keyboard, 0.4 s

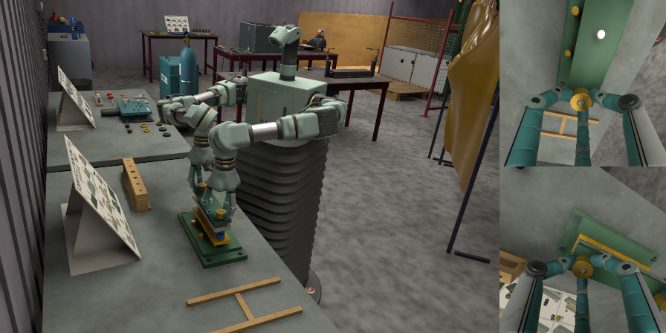R -118 608 1167, 0 100 0, 36 0 -93, 25, tips 0 -21 147, 18 10 146, -17 9 146. L -40 607 1004, 0 100 0, 36 0 93, 25, tips 0 19 145, 20 -13 145, -16 -9 146. Base. Camera 753, 3 41 91, 100 -7 0

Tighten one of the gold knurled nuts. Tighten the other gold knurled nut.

R> a3 f2 e1 x15 L> d2 s1 x15
